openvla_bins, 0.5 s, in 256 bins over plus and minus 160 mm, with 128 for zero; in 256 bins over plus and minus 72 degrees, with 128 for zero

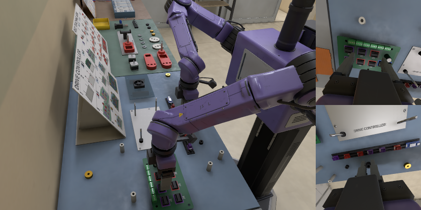R 110 24 934, -3 77 63, -22 -62 75, 15. L 13 215 728, -3 77 64, -22 -63 74, 78. Base. Camera 696, 3 -77 -64

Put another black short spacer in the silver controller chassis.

60 85 160 128 128 128 0 128 128 128 128 128 128 213 128 128 128
